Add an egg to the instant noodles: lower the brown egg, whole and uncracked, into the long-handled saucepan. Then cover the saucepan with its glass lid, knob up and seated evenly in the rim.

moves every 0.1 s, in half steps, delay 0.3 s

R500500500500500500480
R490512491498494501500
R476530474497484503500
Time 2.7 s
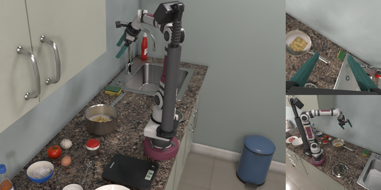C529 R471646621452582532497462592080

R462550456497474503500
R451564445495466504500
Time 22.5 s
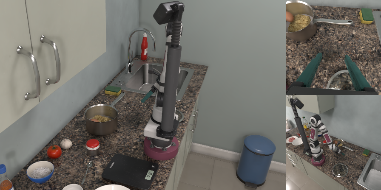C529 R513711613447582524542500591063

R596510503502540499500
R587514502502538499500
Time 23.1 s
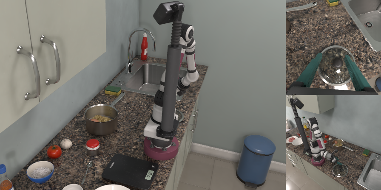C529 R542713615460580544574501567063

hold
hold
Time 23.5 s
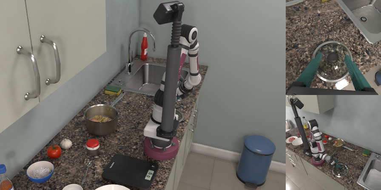C529 R547717616463581546578501562063

R492558509
R494554508
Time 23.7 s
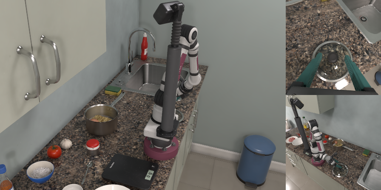C529 R547717616463581546578500562063

R494544506
R496532506
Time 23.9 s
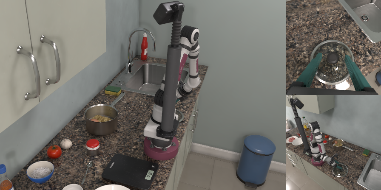C529 R546723617463581546578501563063

R499518503
hold
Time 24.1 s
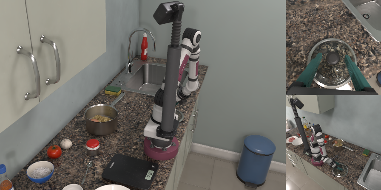C529 R545728618463581546578501563063

hold
R500498500500500500460
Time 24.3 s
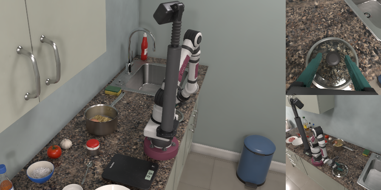C529 R545731619463581546578501563063

R500498500500500500460
R500500500500500500460
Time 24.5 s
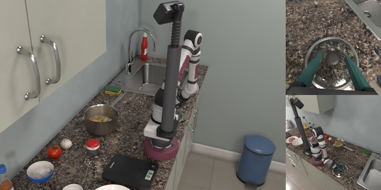C529 R545732619463581546578500562063

R500500500500500500460
R500500500500500500460
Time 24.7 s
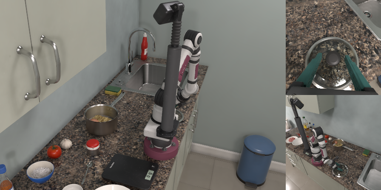C529 R545731619463581546578500562063

R500500500500500500490
R500500500500500500490
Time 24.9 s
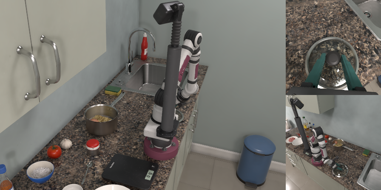C529 R545731619463581546578500562041

R500500500500500500490
hold
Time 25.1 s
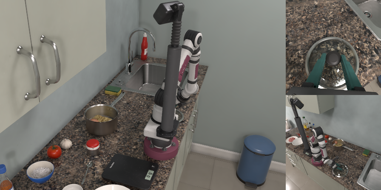C529 R545731619463581546578500562040

hold
hold
